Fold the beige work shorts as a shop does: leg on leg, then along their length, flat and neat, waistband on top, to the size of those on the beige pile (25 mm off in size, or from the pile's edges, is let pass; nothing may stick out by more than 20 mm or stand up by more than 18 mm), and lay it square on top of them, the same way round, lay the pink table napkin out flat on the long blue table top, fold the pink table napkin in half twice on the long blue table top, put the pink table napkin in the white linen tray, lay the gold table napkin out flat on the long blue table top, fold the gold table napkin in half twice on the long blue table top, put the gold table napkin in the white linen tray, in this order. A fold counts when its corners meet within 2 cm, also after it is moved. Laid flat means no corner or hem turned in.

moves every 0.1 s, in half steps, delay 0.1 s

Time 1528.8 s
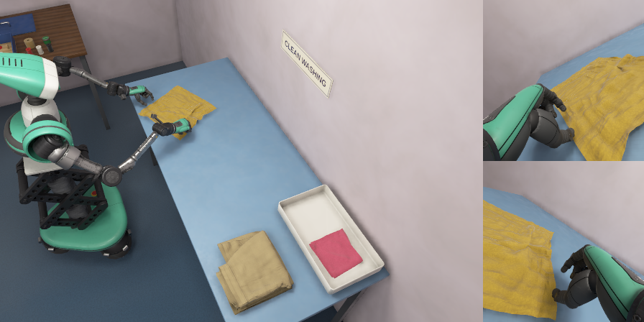C551 R427868609516592535575465557021t515522625i515571625m506543574r490540566l478539559e350850513 L368868666543590505425539447021t514479625i515429626m506457574r490460566l478461560e251823686

R492478527501496492500 L490480503506490502500
R493482522502496494500t500501500 L490484503506492502500
R495486516500496496500 L492488503
R497492510 L496490502502496502500
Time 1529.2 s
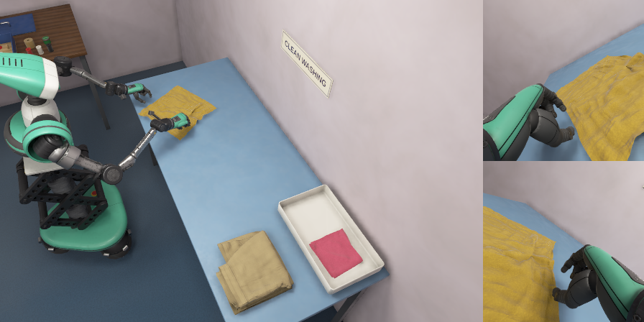C551 R426864614521591536570460559020t515523625i515571625m506543574r490540566l478539559e351849516 L366864666541590513428540443019t515477625i515429626m506457574r490460566l478461560e252823686

R498496506500498498500 L498494502502498500500
R498498502
hold
hold
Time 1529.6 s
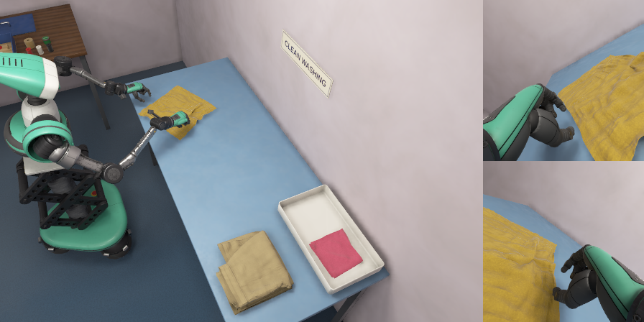C551 R426863616521591536569460560019t515523624i515571625m506543574r490540566l478539559e351849517 L365863667540590515429541443019t515477625i515429626m506457574r490460566l478461560e252823686

hold
B503501500
B508503500
B514506500
B519508500
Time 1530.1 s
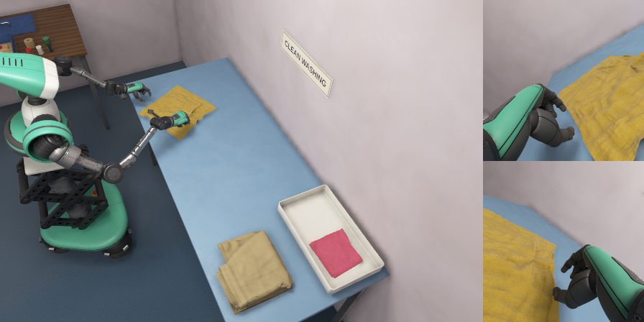C551 R426863616521591537569459560019t515523624i515571625m506543574r490540566l478539559e352849518 L365862667540590515429541443019t515477625i515429626m506457574r490460566l478461560e253823687

B524510500
B529511501
B533513501
B535514500
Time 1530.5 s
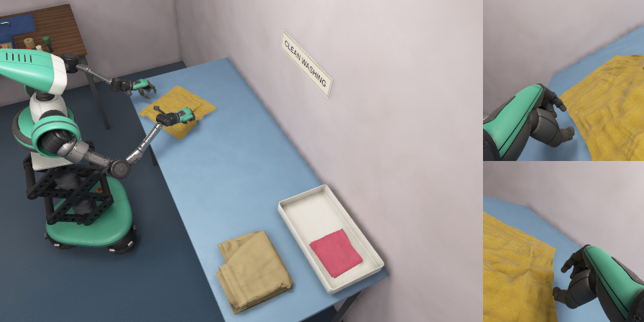C551 R432863623521591536569460560019t515523624i515571625m506543574r490540566l478539559e359849525 L372863674540590515429541443019t515477625i515429626m506457574r490460566l478461560e260823694

B537515500
L500500500 B539515501
B541516501
B540516500
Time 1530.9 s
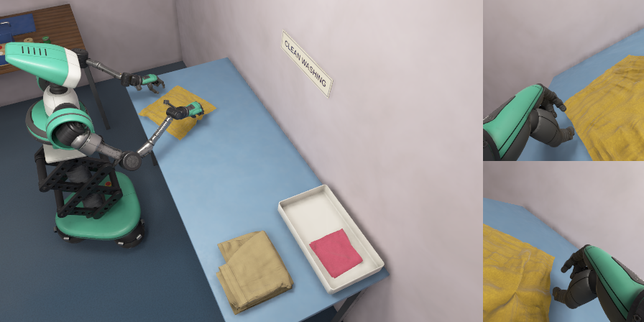C551 R445863637521591536569460561019t515523624i515571625m506543574r490540566l478539559e371849538 L385863688540590515429541443019t515477625i515429626m506457574r490460566l478461560e272823706

B539516500
B537515500
B534514501
B531512501
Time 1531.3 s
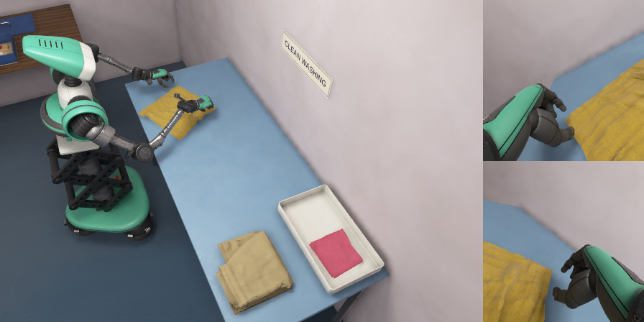C551 R457863650521591536569460561019t515523624i515571625m506543574r490540566l478539559e383849551 L397863701540590515429541443019t515477625i515429626m506457574r490460566l478461560e284823719

B527510500
B522509500
B516507500
B511504500
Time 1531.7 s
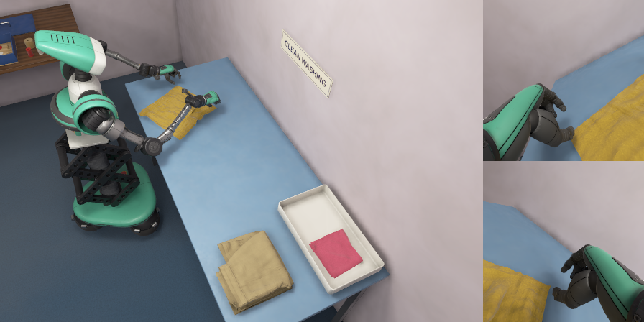C551 R466863659521591536569460561019t515523624i515571625m506543574r490540566l478539559e392849560 L406863710540590515429541443019t515477625i515429626m506457574r490460566l478461560e292823728

B506502500
hold
hold
hold
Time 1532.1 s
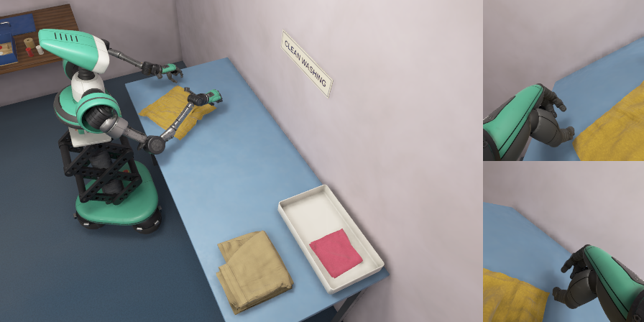C551 R468863662521591536568460561019t515523624i515571625m506543574r490540566l478539559e394849562 L408863713540590515429541443019t515477625i515429626m506457574r490460566l478461560e294823731

hold
hold
R500504502 L502504500
R498506504500500498500 L502508500502500500500
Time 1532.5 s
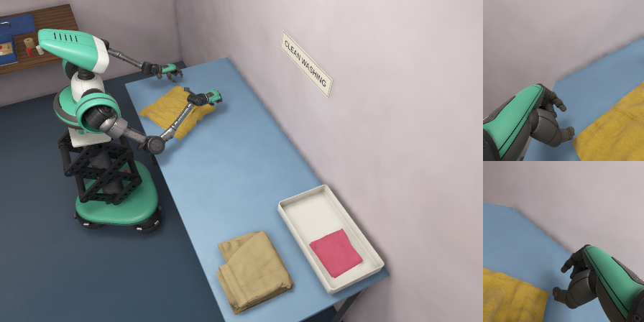C551 R468863662521591536568460561019t515523624i515571625m506543574r490540566l478539559e394849562 L408863712540590515429541443019t515477625i515429626m506457574r490460566l478461560e294823731

R497512508500502498500 L502512500
R497516510500502496500 L502516500504498500500
R497522512500502496500 L504522500
R497524512500502496500 L504526500504498500500
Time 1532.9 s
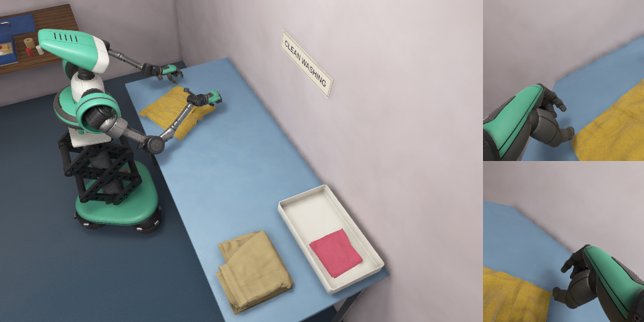C551 R468865663523590536568459560019t515523624i515571625m506543574r490540566l478539559e393850563 L408865713540590517429542443019t515477625i515429626m506457574r490460566l478461560e295824730

R497522512500502496500 L504524502504498502500
R497520510500502496500 L504520500504500502500
R499514508500502496500 L504516500504500500500
R498510504 L502510500
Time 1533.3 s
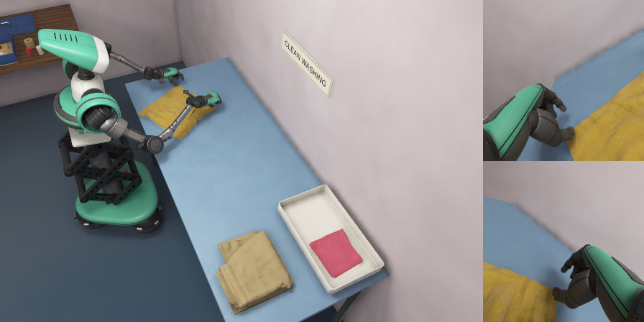C551 R467870666526590536568457559019t515523624i515571625m506543574r490540566l478539559e391852565 L409870713539590520430543443019t515477625i515429626m506457574r490460566l478461560e297827729

R500504502 L500504500
hold
hold
hold
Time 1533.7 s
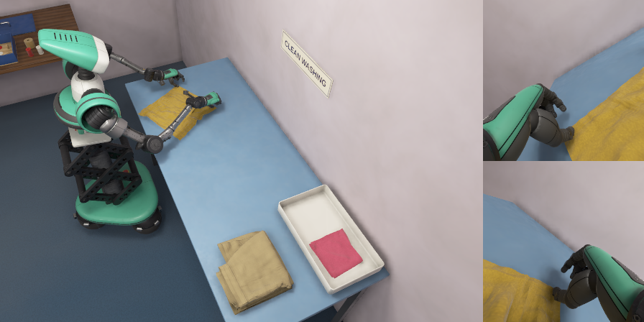C551 R467872666527590535568456559019t515523624i515571625m506543574r490540566l478539559e390852566 L409872713540590520430544444019t515477625i515429626m506457574r490460566l478461560e297828729

L500500500
R498500500 L500502500
R498502500 L500504500
L500504500
R500502500
R500502500 L500502500
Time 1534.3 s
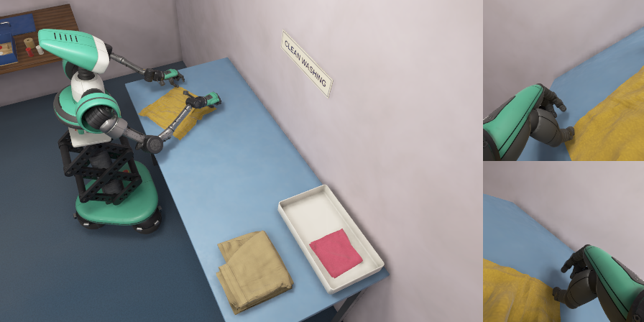C551 R467872666527590535568456559019t515523624i515571625m506543574r490540566l478539559e390852566 L409872713540590520430544444019t515477625i515429626m506457574r490460566l478461560e297828729

R500502500 L500504500
L500504498
L500502498
R500500500
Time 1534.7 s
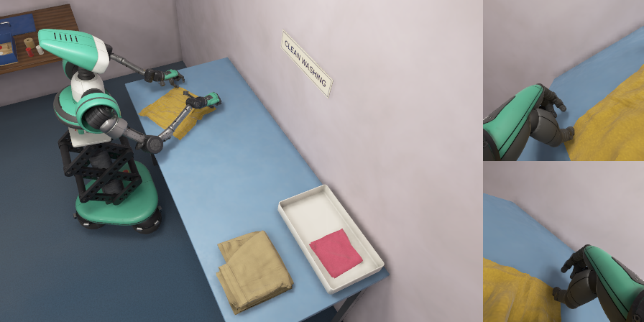C551 R467872667527590535568456559019t515523624i515571625m506543574r490540566l478539559e390852566 L410873713540590520430544444019t515477625i515429626m506457574r490460566l478461560e297828728

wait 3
L500502500
R500502500
L500504500
R498504500 Lt501501500
hold
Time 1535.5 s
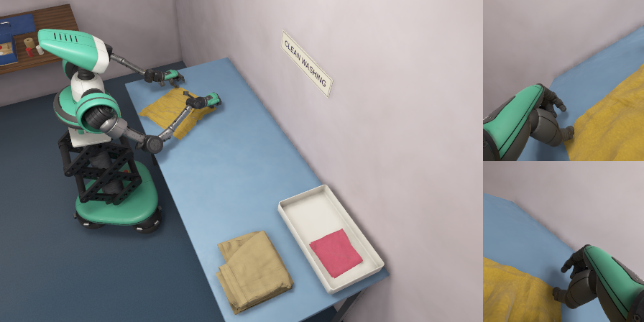C551 R467873667527590535568456559019t515523624i515571625m506543574r490540566l478539559e390853566 L410874713540590520430544444018t515476624i515429626m506457574r490460566l478461560e297828728

Lt501502500
hold
Lt500503500
hold
Lt500504500
R500502500
L500504500t500504501
R500502500
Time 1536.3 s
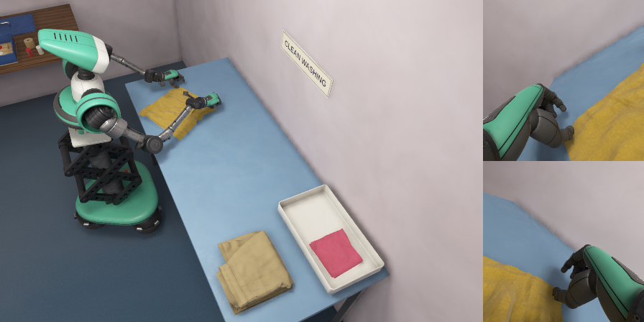C551 R467873667527590535568456559019t515523624i515571625m506543574r490540566l478539559e390853566 L410874713540590520430544444018t515476624i515429626m506457574r490460566l478461560e297829728

Lt500504501
hold
Lt500505501
hold
Lt500506501
R500502500
hold
L498502500
R500502500
L500504500t500506502
